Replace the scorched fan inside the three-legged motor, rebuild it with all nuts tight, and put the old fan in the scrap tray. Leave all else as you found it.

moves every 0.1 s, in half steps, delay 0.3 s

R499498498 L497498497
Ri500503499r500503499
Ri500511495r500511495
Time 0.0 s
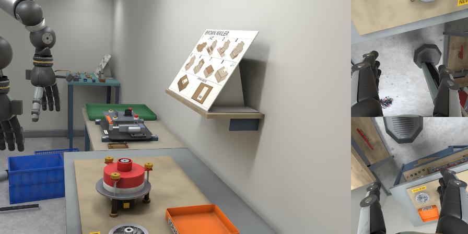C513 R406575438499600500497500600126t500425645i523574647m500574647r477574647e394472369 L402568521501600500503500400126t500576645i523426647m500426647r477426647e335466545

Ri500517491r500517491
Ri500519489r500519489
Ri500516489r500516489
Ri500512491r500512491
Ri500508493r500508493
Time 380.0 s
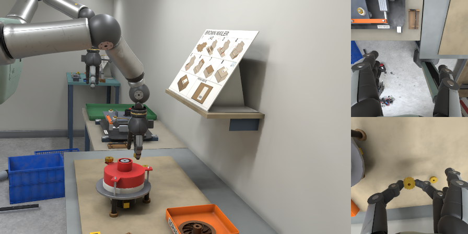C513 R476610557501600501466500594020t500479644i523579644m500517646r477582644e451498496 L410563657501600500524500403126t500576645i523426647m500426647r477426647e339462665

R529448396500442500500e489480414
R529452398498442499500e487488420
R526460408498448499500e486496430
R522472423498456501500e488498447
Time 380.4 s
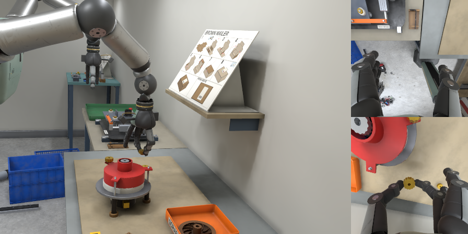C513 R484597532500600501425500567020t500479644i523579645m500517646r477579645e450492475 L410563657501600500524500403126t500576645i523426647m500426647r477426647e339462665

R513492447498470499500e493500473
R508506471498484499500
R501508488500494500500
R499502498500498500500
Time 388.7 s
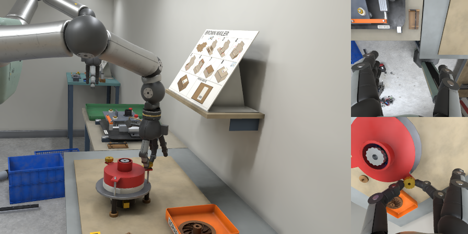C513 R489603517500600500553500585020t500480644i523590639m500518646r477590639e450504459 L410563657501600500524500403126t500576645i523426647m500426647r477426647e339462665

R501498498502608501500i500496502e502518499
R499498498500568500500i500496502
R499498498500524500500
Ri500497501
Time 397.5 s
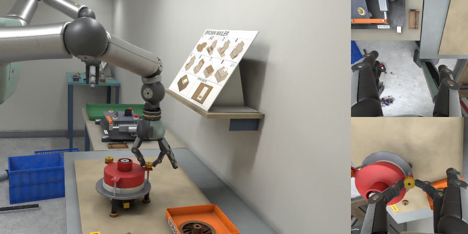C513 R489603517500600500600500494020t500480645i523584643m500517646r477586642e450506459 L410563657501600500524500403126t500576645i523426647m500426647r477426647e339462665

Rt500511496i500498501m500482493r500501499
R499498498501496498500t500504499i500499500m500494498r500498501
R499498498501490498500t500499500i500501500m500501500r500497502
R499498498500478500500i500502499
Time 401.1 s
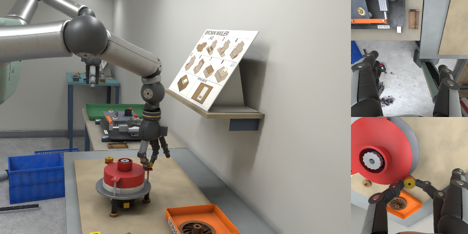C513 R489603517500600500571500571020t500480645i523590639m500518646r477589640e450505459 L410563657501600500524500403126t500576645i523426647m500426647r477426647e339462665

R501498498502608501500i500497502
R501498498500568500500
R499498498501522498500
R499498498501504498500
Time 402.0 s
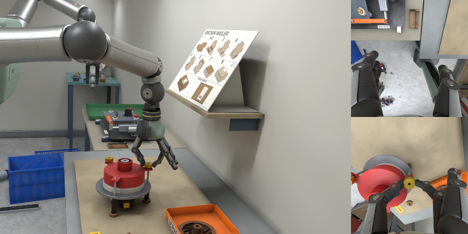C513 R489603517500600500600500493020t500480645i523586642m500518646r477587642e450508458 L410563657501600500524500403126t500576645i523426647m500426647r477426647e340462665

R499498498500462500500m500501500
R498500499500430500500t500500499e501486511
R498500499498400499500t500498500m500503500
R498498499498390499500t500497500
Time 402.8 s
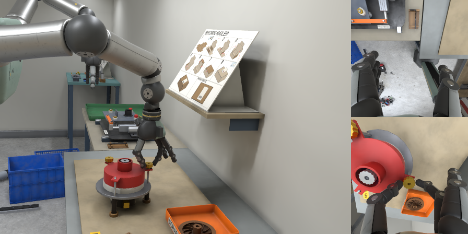C513 R489603517500600500563500577029t500476645i523586642m500522647r477587641e450502460 L410563657501600500524500403126t500576645i523426647m500426647r477426647e340462665

R499498498500386500500i500510492r500509493e500490508
R499498498500384500500i500507494r500507494
R497500497498384499500i500506494r500507494e501504502
R497498497498386499500i500504496r500504496
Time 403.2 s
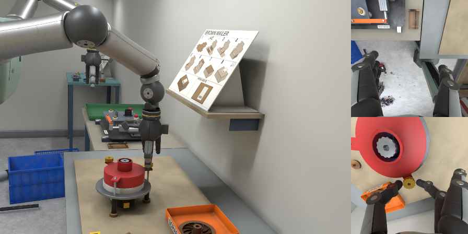C513 R489603517500600500471500596030t500475645i523597634m500523647r477597634e449498462 L410564657501600500524500403126t500576645i523426647m500426647r477426647e340462665

R497500497498392501500i500504496e503508503
R498496499500432500500r500502498
Ri500504496r500504496
Rr500504496
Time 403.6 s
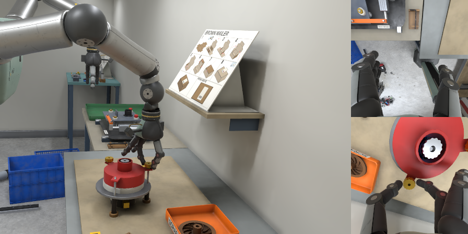C513 R489603517500600500414500551030t500475645i523598633m500523647r477600632e449498462 L410563657501600500524500403126t500576645i523426647m500426647r477426647e339462665

hold
Rt500502500m500498500r500503497
R499500498500504500500t500505500m500495500
R499500498500508500500t500505500m500495500
R499498498500516500500t500505500m500495500
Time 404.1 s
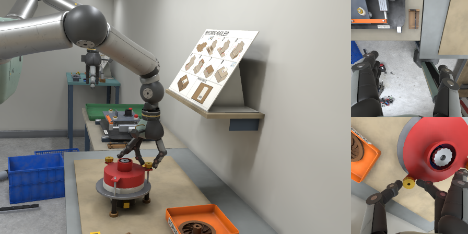C513 R489603517500600500409500542029t500476645i523598633m500523647r477599632e449499461 L410563657501600500524500403126t500576645i523426647m500426647r477426647e340462665

R498498499500530500500t500503499m500495499r500503497
R498500499500566500500t500509497i500502498m500486495r500501499
R498500499500598500500t500514494i500499501m500478490r500498502
R499498498502614499500t500516493i500496503m500477489r500495504
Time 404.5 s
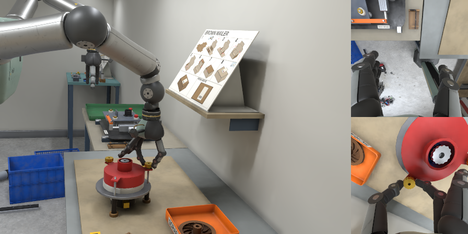C513 R489603517500600500416500554023t500479645i523598633m500519647r477599632e449500461 L410563657501600500524500403126t500576645i523426647m500426647r477426647e340462665

R499498498502614499500t500517493i500495504m500476489r500494504e502520494
R499498498502616501500i500495504r500494504e502502507
R500498500500618500500t500516494i500495503r500495504
R501498498501618498500i500497502r500493504e503506505
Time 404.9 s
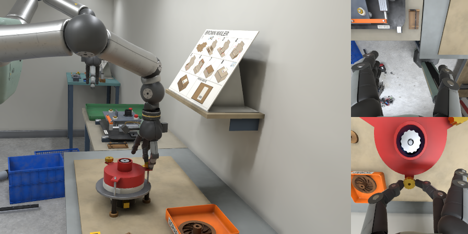C513 R489603517500600500480500598020t500480644i523594637m500518646r477593637e450505459 L410563657501600500524500403126t500576645i523426647m500426647r477426647e339462665

R501498498502616499500i500497502e501498504
R499498498502616499500i500496503
R499498498500616500500i500497502r500496502e501498504
R501498498502616501500i500499500r500495502
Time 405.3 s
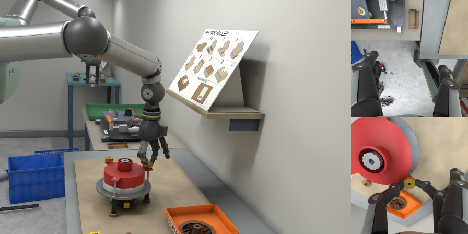C513 R489603517500600500563500578020t500480645i523589640m500517646r477585642e450505459 L410563657501600500524500403126t500576645i523426647m500426647r477426647e340462665

R499498498500610500500i500501499e502510501
R499498496501566498500r500496502
R499498498501524498500
R499498498500504500500
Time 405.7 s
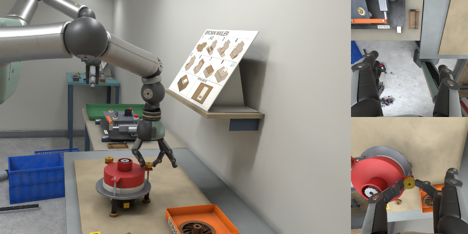C513 R489603517500600500600500504020t500480645i523584643m500517646r477580644e450506459 L410563657501600500524500403126t500576645i523426647m500426647r477426647e340462665

hold
hold
R499498498500496500500t500512496i500504498m500482493
R499498498500490500500t500504499i500501499m500494498
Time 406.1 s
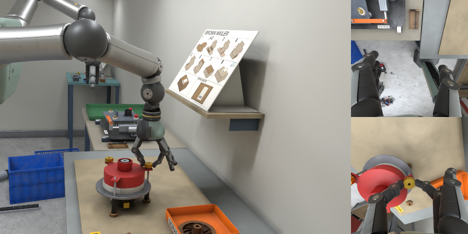C513 R489603517500600500600500493020t500480645i523584643m500517646r477578645e450507459 L410563657501600500524500403126t500576645i523426647m500426647r477426647e339462665

R499498498500480500500t500499500i500499500m500501500
R499498498500464500500i500499501
R499498498500430500500
R498498499500400500500t500499500m500501500e499480510
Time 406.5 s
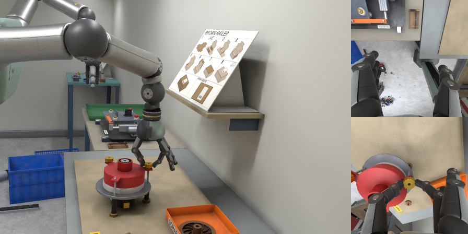C513 R489603517500600500600500501022t500479645i523584643m500518647r477578645e450506459 L410563657501600500524500403126t500576645i523426647m500426647r477426647e340462665

R498500499500388500500t500498500i500503499m500503500r500505498
R496498499500386500500t500497500m500503500
R496498499500386500500e499476512
R498498499498386499500t500499500i500506496r500507495
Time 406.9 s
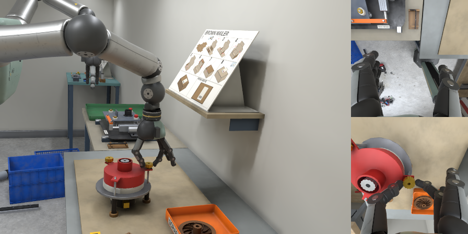C513 R490603517500600500578500563026t500477645i523585642m500520647r477579645e450503460 L410563657501600500524500403126t500576645i523426647m500426647r477426647e339462665

R498498499498384499500i500510493r500511493e501488513
R496500499499386502500i500507495r500515490
R497498497500384500500i500509493r500512491e501502502
R497498497498384499500i500508493r500509493
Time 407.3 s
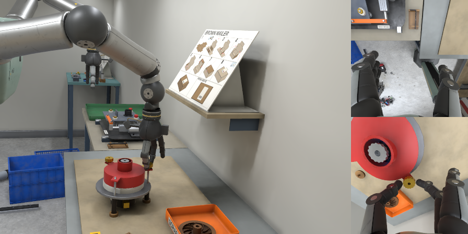C513 R489603517500600500492500600030t500475645i523593638m500523647r477590639e449499462 L410564657501600500524500403126t500576645i523426647m500426647r477426647e340462665

R497500497498386499500i500506495e503506505
R498498499500396500500i500504496r500503497
R497500497500434500500r500501499
R499498498500476500500i500504496r500501499
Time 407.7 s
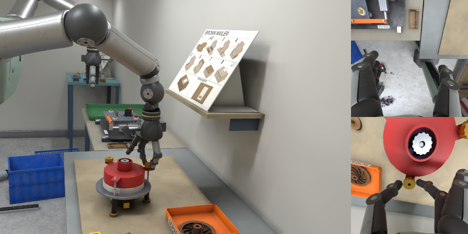C513 R489603517500600500426500567030t500475645i523599633m500523647r477601630e449498462 L410563657501600500524500403126t500576645i523426647m500426647r477426647e340462665

R499498498r500504497
Ri500504496r500503497
Rt500502500m500498500r500501499
R499498498500504500500t500506500m500495500
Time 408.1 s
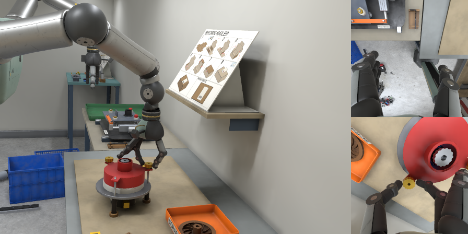C513 R489603517500600500409500542030t500475645i523599633m500523647r477601630e449498462 L410563657501600500524500403126t500576645i523426647m500426647r477426647e339462665

R497498497500510500500m500495500
R496498499500518500500t500506500m500495500
R496498499500530500500t500503499m500495499
R498500499500564500500t500509496i500502498m500487495r500496503
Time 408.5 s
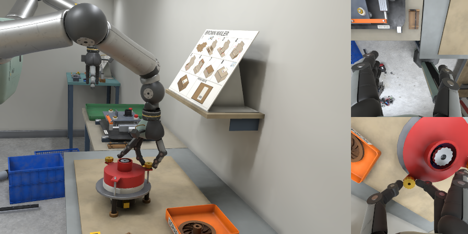C513 R489603517500600500411500545024t500478645i523598633m500519647r477603629e449498462 L410563657501600500524500403126t500576645i523426647m500426647r477426647e339462665

R498500499501598498500t500515493i500499501m500479490r500494505
R498498499502614499500t500517493i500496503m500477489r500494505
R499498498502616499500i500495504m500477490r500494505
R499498498502618501500i500495504r500494505e503522497
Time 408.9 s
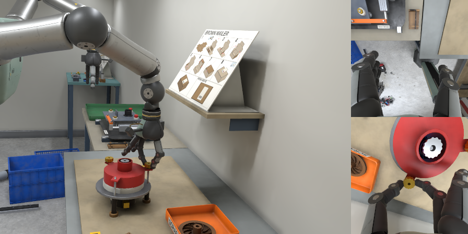C513 R489603517500600500449500586020t500480645i523596635m500517646r477598633e449501461 L410563657501600500524500403126t500576645i523426647m500426647r477426647e339462665

R499498498502616501500i500495504r500493505e502500507
R499498498500618500500r500493504
R499496498500616500500e501498504
R499498498502616499500r500495503e501498504
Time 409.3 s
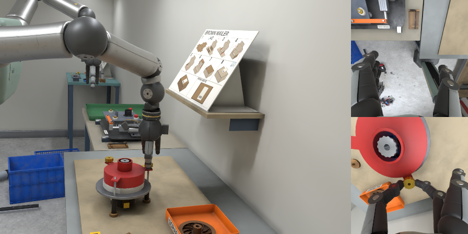C513 R489603517500600500524500597020t500480645i523591638m500517646r477592638e450505459 L410563657501600500524500403126t500576645i523426647m500426647r477426647e339462665

R499498498501618498500r500493504
R499498498502616501500
R499498498502608501500e501502502
R499498498500568500500
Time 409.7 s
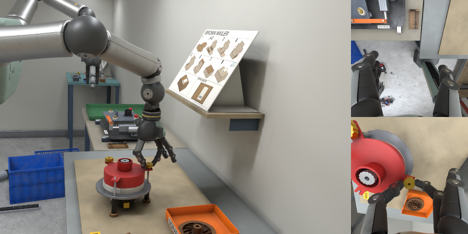C513 R489603517500600500590500544020t500480645i523588641m500517646r477585642e450506459 L410563657501600500524500403126t500576645i523426647m500426647r477426647e339462665

hold
R499498498501504498500
hold
R497498497500500500500
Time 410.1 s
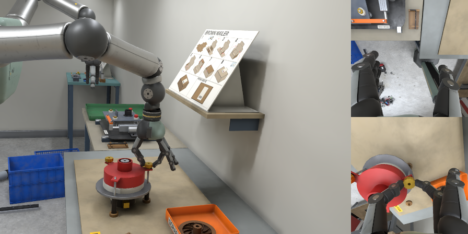C513 R489603517500600500600500494020t500480645i523588641m500517646r477581644e450506459 L410563657501600500524500403126t500576645i523426647m500426647r477426647e340462665

Rt500512496i500501499m500482493r500499500
R499498498500496500500t500504499i500501500m500494498
R499498498500490500500t500499500m500501500r500501500
R499498498500480500500i500501499r500501500
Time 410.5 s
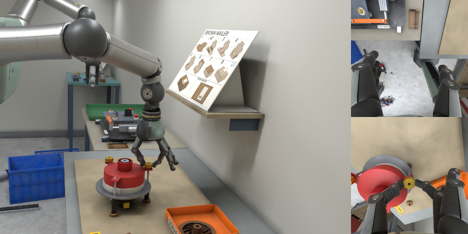C513 R489603517500600500600500493020t500480645i523587641m500517646r477580644e450506459 L410563657501600500524500403126t500576645i523426647m500426647r477426647e340462665

R498498499500464500500t500499500e500486508
R498498499500430500500m500500499
R498498499500400500500t500498500m500502500
R496498499500390500500e499480510
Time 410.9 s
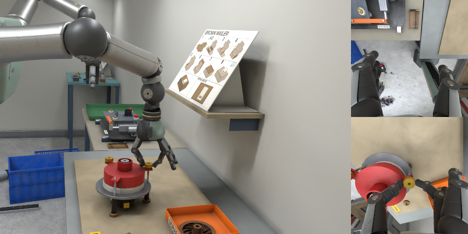C513 R489603517500600500599500517024t500477645i523587641m500520647r477581644e450505459 L410563657501600500524500403126t500576645i523426647m500426647r477426647e340462665

R496498499498386499500
R498498499498386499500i500503498m500502500r500504498
R498500499500386500500i500508494r500511493
R496500499500388500500i500511492r500516490
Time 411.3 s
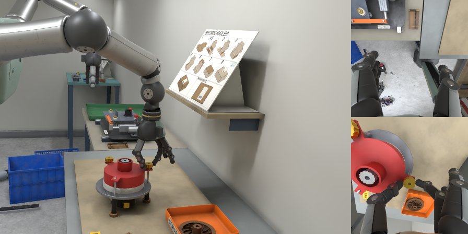C513 R489603517500600500563500578027t500476645i523587641m500521646r477581644e449500461 L410563657501600500524500403126t500576645i523426647m500426647r477426647e340462665

R496498499498386499500i500511492r500515489e502502507
R499496498498384499500i500508494r500511492
R497500497498388501500r500506495e501504502
R497498497500386500500i500502498
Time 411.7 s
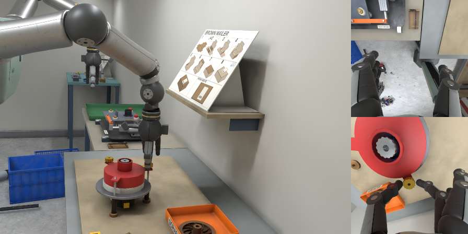C513 R489603517501600500481500598029t500476645i523598633m500523646r477596635e449498462 L410563657501600500524500403126t500576645i523426647m500426647r477426647e340462665

R497500497500392500500r500502498e501502502
R499498498498432499500
R499500498
R498498499500498500500
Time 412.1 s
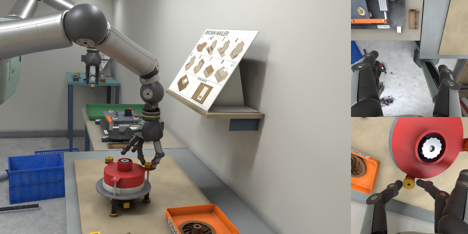C513 R489603517500600501414500551029t500476645i523602630m500523646r477601630e449498462 L410563657501600500524500403126t500576645i523426647m500426647r477426647e339462665

hold
Rt500502500m500499500
R499498498500504500500t500505500m500495500
R499498498500508500500t500505500
R498498499500516500500t500500499m500495500
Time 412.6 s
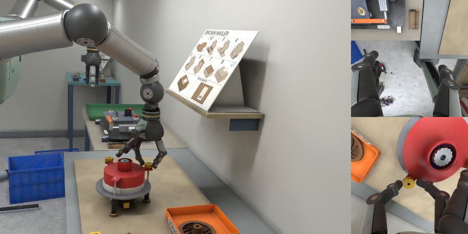C513 R489603517500600500409500542029t500476645i523602629m500523646r477602629e449498462 L410563657501600500524500403126t500576645i523426647m500426647r477426647e340462665

R498498499500530500500t500502500m500499500
R498500499502564499500t500508498i500498502m500491497r500498502
R499500498502598499500t500514495i500494505m500483493r500494505
R497500497502614501500t500518493m500477490
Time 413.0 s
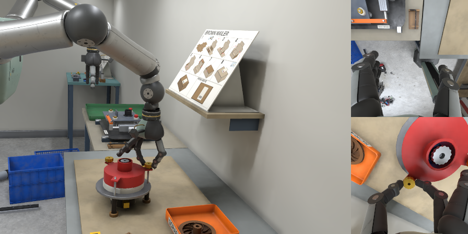C513 R489603517500600500416500554024t500477645i523602629m500519647r477602629e449499462 L410563657501600500524500403126t500576645i523426647m500426647r477426647e340462665

R497498497500618500500i500494505r500494505e504524499
R498498499500614500500i500494505m500477490r500494505
R496498499502618501500i500493505r500493505e501504502
R496498499502616499500i500494505r500493505
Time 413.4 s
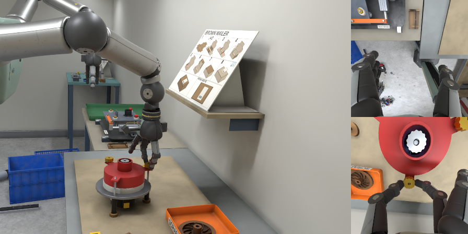C513 R489603517500600500469500595020t500480645i523597634m500518646r477597633e450504460 L410563657501600500524500403126t500576645i523426647m500426647r477426647e339462665

R498498499501614498500r500494504e502500507
R499498498502616501500i500497502r500494504e502500507
R499498498502618501500
R499498498502618501500e501516496
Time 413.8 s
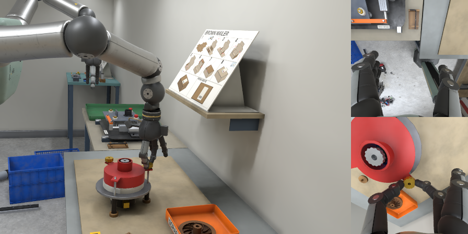C513 R489604517500600500553500585020t500480645i523591639m500518646r477590639e450505459 L410563657501600500524500403126t500576645i523426647m500426647r477426647e339462665

R499498498501610498500e501500504
R498498499501568498500
R498498499500524500500
hold
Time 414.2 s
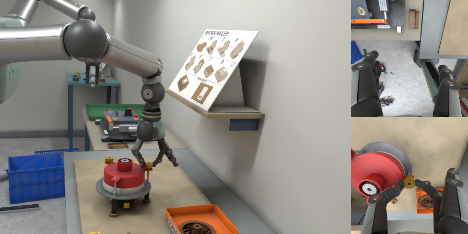C513 R489604516500600500600500504020t500480645i523586642m500518646r477585642e450507459 L410563657501600500524500403126t500576645i523426647m500426647r477426647e339462665

hold
R498498499500496500500t500512496m500482493
R498498499500490500500t500504499i500501499m500494498e500490506
R498498499500480500500t500499500i500501500m500501500
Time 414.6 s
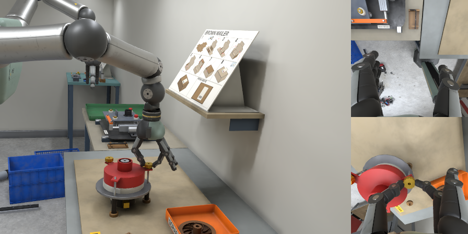C513 R489604516500600500600500493020t500480645i523586642m500518646r477585643e450507459 L410563657501600500524500403126t500576645i523426647m500426647r477426647e339462665

R498498499500464500500i500501500
R498498499500430500500t500499500
R499500498500402500500m500501500
R497500497500388500500t500498500i500501499m500502500r500501499e499480510
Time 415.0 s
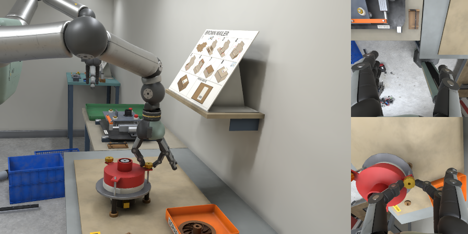C513 R489603517500600500600500509023t500478645i523585642m500520646r477585643e450505460 L410563657501600500524500403126t500576645i523426647m500426647r477426647e339462665

R496498499500384500500m500503500
R498496499498386499500m500501500e498474514
R498498499498386499500i500506497r500503498
R498498499500384500500i500509494m500501500r500510494e500494506
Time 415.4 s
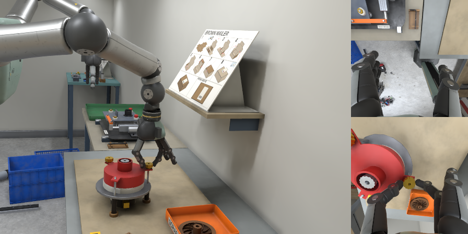C513 R489604517500600500571500571026t500477645i523584643m500521647r477585642e449501461 L410563657501600500524500403126t500576645i523426647m500426647r477426647e340462665

R496500499500386500500i500513491r500513491e502506501
R497500495498384499500
R497498497498384499500i500510492r500507495e501504502
R496498499498384499500i500507494r500504496
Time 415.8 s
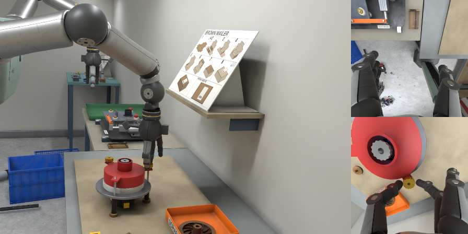C513 R489603517500600500492500600029t500476645i523588640m500522647r477591638e449498462 L410563657501600500524500403126t500576645i523426647m500426647r477426647e340462665

R497500497499392502500i500506495r500503497e502502507
R499496498500432500500r500504497
R499500498500478500500r500502498
Rr500504496
